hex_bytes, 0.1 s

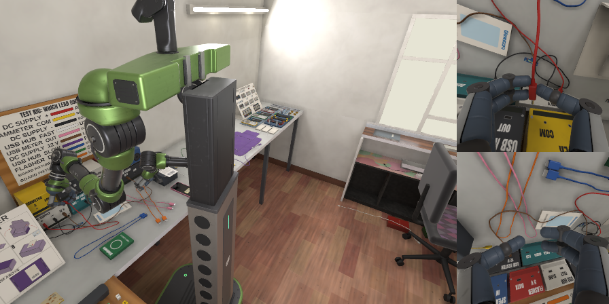R -442 831 1041, -47 88 2, -40 -20 -89, 22, tips 0 -20 130, 12 19 131, -12 19 130. L -749 810 876, 3 100 2, -50 3 -87, 6, tips 0 12 128, 12 -11 130, -12 -11 129. Base. Camera 1757, 1 50 86, 100 -2 0

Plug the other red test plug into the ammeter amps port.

800800800800800800D3E8008008008008008008008008007A88D48057E87E3877FFF800800800800800800800800800800800800
